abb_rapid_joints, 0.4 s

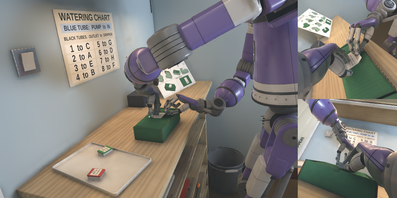R joints 13 22 -65 86 71 49 -37, 381 39 899, 78 46 -43, 50 -3 87, 0, tips 14 40 124, 23 52 126, 6 52 124, -10 43 55. L joints 73 33 -92 79 100 -51 -57, 435 62 896, 1 9 -100, 5 99 9, 28, tips 15 -25 124, 23 -68 125, 6 -68 125, -10 -40 66. Torso joints 539. Base. Camera 94 880 1241, 38 -88 -30, -92 -37 -11
T_ROB_R: MoveAbsJ [13.1,21.5,-64.6,86.5,71.4,49.4,-37.3], vmax, fine, tool0;
T_ROB_R: g_MoveTo 0.0;
T_ROB_R: Set_thumb [14.4,40.1,123.9];
T_ROB_R: Set_index [23.5,52.2,125.5];
T_ROB_R: Set_middle [5.6,51.5,124.1];
T_ROB_R: Set_ring [-10.1,43.0,55.4];
T_ROB_L: MoveAbsJ [73.0,32.6,-91.6,79.1,99.8,-51.2,-57.2], vmax, fine, tool0;
T_ROB_L: g_MoveTo 28.4;
T_ROB_L: Set_thumb [14.8,-24.7,124.1];
T_ROB_L: Set_index [23.3,-67.8,125.1];
T_ROB_L: Set_middle [6.3,-68.3,125.0];
T_ROB_L: Set_ring [-10.0,-40.1,66.1];
Set_torso [539.3];
Set_base [0.0,0.0,0.0];

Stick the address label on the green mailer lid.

T_ROB_R: MoveAbsJ [13.2,21.8,-64.5,87.4,71.7,49.0,-37.9], vmax, fine, tool0;
T_ROB_R: g_MoveTo 2.8;
T_ROB_R: Set_thumb [14.5,36.7,123.9];
T_ROB_R: Set_index [23.5,56.1,125.5];
T_ROB_R: Set_middle [5.6,55.3,124.1];
T_ROB_R: Set_ring [-10.1,42.6,55.6];
T_ROB_L: MoveAbsJ [72.9,32.3,-92.0,78.6,99.2,-51.0,-57.0], vmax, fine, tool0;
T_ROB_L: g_MoveTo 36.0;
T_ROB_L: Set_thumb [15.1,-24.0,124.1];
T_ROB_L: Set_index [24.2,-77.3,126.2];
T_ROB_L: Set_middle [6.1,-73.3,127.1];
T_ROB_L: Set_ring [-10.0,-40.0,65.7];
Set_base [-0.1,0.0,0.0];
